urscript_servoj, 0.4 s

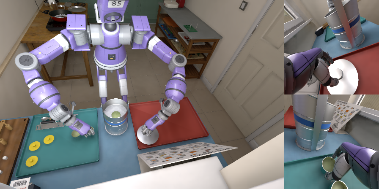R joints 104 54 -110 88 118 -28 -35, 505 -190 40, -16 14 -98, 66 75 0, 32, tips 15 14 124, 15 78 125, 6 43 71, -10 40 63. L joints 100 44 -94 71 116 -47 -60, 572 174 71, 0 0 -100, -31 95 0, 52, tips 15 -14 124, 24 -81 125, 6 -80 125, -10 -40 67. Torso joints 415. Base. Camera 990 -51 879, -65 22 -73, 22 97 10
servoj([1.8080, 0.9477, -1.9161, 1.5357, 2.0597, -0.4919, -0.6040]) # right
rq_move(171) # right
set_thumb([0.015, 0.014, 0.124]) # right
set_index([0.015, 0.078, 0.125]) # right
set_middle([0.006, 0.043, 0.071]) # right
set_ring([-0.010, 0.040, 0.063]) # right
servoj([1.7468, 0.7600, -1.6361, 1.2469, 2.0253, -0.8270, -1.0484]) # left
rq_move(118) # left
set_thumb([0.015, -0.014, 0.124]) # left
set_index([0.024, -0.081, 0.125]) # left
set_middle([0.006, -0.080, 0.125]) # left
set_ring([-0.010, -0.040, 0.067]) # left
set_torso([0.415])
set_base([0.000, 0.000, 0.0000])

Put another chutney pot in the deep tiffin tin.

servoj([2.0844, 0.9628, -2.0260, 1.6952, 1.9325, -0.5331, -0.2577]) # right
rq_move(211) # right
set_thumb([0.015, 0.023, 0.123]) # right
set_index([0.015, 0.069, 0.125]) # right
set_middle([0.006, 0.043, 0.066]) # right
set_ring([-0.010, 0.040, 0.058]) # right
servoj([1.7422, 0.7573, -1.6361, 1.2416, 2.0271, -0.8261, -1.0527]) # left
rq_move(117) # left
set_thumb([0.015, -0.013, 0.124]) # left
set_index([0.024, -0.080, 0.125]) # left
set_torso([0.417])
